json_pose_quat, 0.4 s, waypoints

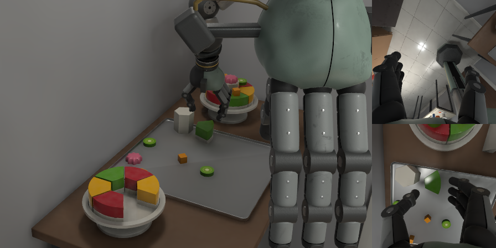R 382 -572 103, -8 -24 -97, -96 27 1, 60, tips 0 -40 145, 23 39 147, 0 38 147, -23 38 147. L 430 357 516, 0 0 -100, 0 -100 0, 126, tips 0 76 145, 23 -74 147, 0 -74 147, -23 -74 147. Base. Camera 542 699 741, -7 -88 -47, -100 6 4
{"right": {"position": [0.382, -0.572, 0.103], "rotation": [0.103, 0.600, -0.790, 0.072], "gripper": 0.060, "thumb": [0.000, -0.040, 0.145], "index": [0.023, 0.039, 0.147], "middle": [0.000, 0.038, 0.147], "ring": [-0.023, 0.038, 0.147]}, "left": {"position": [0.430, 0.357, 0.516], "rotation": [0.000, -1.000, 0.000, 0.000], "gripper": 0.126, "thumb": [0.000, 0.076, 0.145], "index": [0.023, -0.074, 0.147], "middle": [0.000, -0.074, 0.147], "ring": [-0.023, -0.074, 0.147]}, "base": [0.000, 0.000, 0.000]}

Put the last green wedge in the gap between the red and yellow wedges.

{"right": {"position": [0.378, -0.582, 0.083], "rotation": [0.104, 0.599, -0.790, 0.076], "gripper": 0.061, "thumb": [0.000, -0.041, 0.146]}, "left": {"position": [0.430, 0.358, 0.515], "rotation": [0.000, -1.000, 0.001, 0.000]}, "base": [0.000, 0.000, 0.001]}
